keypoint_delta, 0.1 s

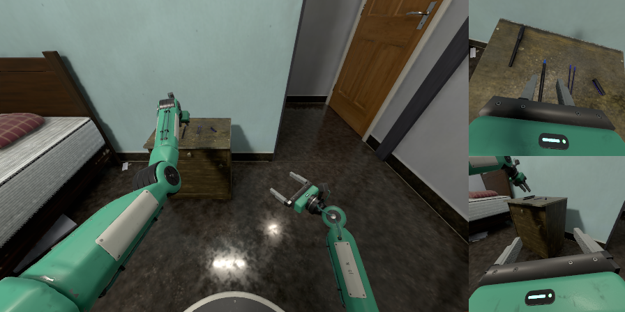R 199 527 456, -62 7 78, 77 -13 62, 110. L -281 457 817, -4 74 67, 100 0 6, 40. Camera 1016, 0 64 77, 100 0 0

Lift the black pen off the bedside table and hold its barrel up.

R500518500500500499500500499 L500518500
